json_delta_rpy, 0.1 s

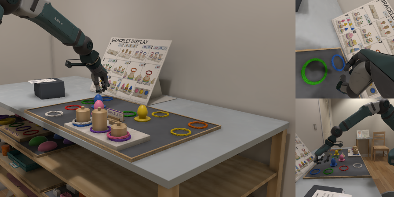R 457 558 848, 17 -7 -98, 38 93 0, 5, tips 17 32 106, 18 62 108, 6 43 74. Base. Camera 551 -781 1135, 7 97 -23, 100 -7 0

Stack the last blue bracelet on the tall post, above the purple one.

{"arm": {"position": {"x": 1.4, "y": 5.0, "z": -7.8}, "rotation": {"roll": -0.4, "pitch": -0.2, "yaw": 0.3}, "grip": 0.06}}
